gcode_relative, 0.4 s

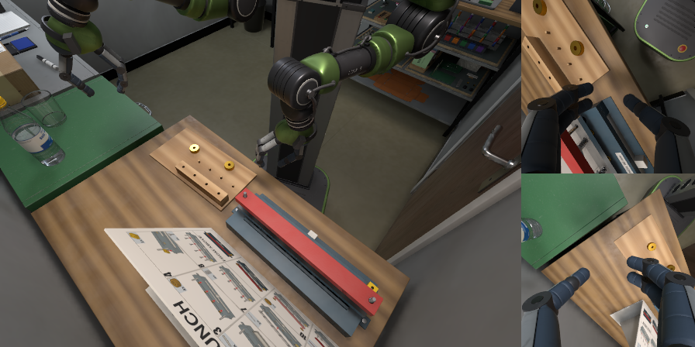R 382 -394 243, 0 1 -100, -62 78 1, 48, tips 0 -33 145, 12 32 146, -12 32 147. L 340 3 92, 15 -38 -91, -41 82 -41, 39, tips 0 29 145, 12 -27 147, -12 -28 147. Base. Camera 733 97 604, -55 -17 -82, -33 95 2

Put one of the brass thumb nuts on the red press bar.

T1 G91 G1 X-0.4 Y-2.4 Z0.3 A0.0 B0.0 C0.0 S48.1
T2 G91 G1 X1.8 Y-45.7 Z-10.9 A7.1 B1.7 C-26.2 S39.4
